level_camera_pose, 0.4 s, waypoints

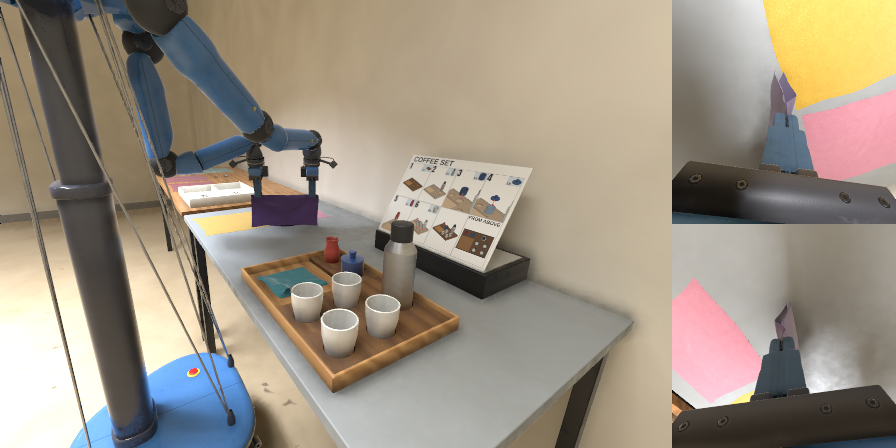R -95 275 1307, -1 99 17, 10 17 -98, 2. L -315 275 1287, -1 99 17, -9 -17 98, 2. Base. Camera 1233, 1 30 96, 100 -2 0
R476569577499599517510517402002 L421569572499599517491483598002 B500500500

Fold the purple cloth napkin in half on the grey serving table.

R477575571499599517510517402000 L422575566499599517491483598000
